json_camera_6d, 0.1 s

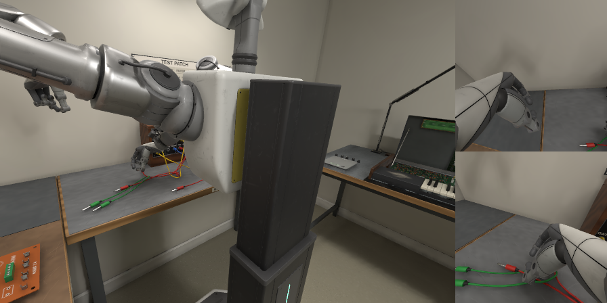R -400 78 881, -37 92 -13, -78 -24 57, 5, tips 17 35 123, 18 66 124, 7 47 80, -11 43 71. L -539 -130 653, 4 84 54, 93 17 -33, 5, tips 17 -35 122, 18 -66 124, 7 -47 80, -11 -43 71. Base. Camera 451, 6 -95 -32
{"right": {"position": [-0.400, 0.078, 0.881], "rotation": [-0.496, -0.316, -0.809, -0.784, -0.237, 0.574], "gripper": 0.005, "thumb": [0.017, 0.035, 0.123], "index": [0.018, 0.066, 0.124], "middle": [0.007, 0.047, 0.080], "ring": [-0.011, 0.043, 0.071]}, "left": {"position": [-0.539, -0.130, 0.653], "rotation": [0.367, -0.513, 0.776, 0.930, 0.168, -0.328], "gripper": 0.005, "thumb": [0.017, -0.035, 0.122], "index": [0.018, -0.066, 0.124], "middle": [0.007, -0.047, 0.080], "ring": [-0.011, -0.043, 0.071]}, "base": [0.000, 0.000, 0.000]}

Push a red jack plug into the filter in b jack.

{"right": {"position": [-0.403, 0.091, 0.882], "rotation": [-0.485, -0.313, -0.817, -0.794, -0.233, 0.561], "gripper": 0.005, "thumb": [0.017, 0.036, 0.122], "index": [0.018, 0.066, 0.124], "middle": [0.007, 0.047, 0.079], "ring": [-0.011, 0.043, 0.071]}, "left": {"position": [-0.539, -0.130, 0.653], "rotation": [0.367, -0.514, 0.776, 0.930, 0.168, -0.328], "gripper": 0.005, "thumb": [0.017, -0.036, 0.122], "index": [0.018, -0.066, 0.124], "middle": [0.007, -0.047, 0.080], "ring": [-0.011, -0.043, 0.071]}, "base": [0.000, 0.000, 0.000]}
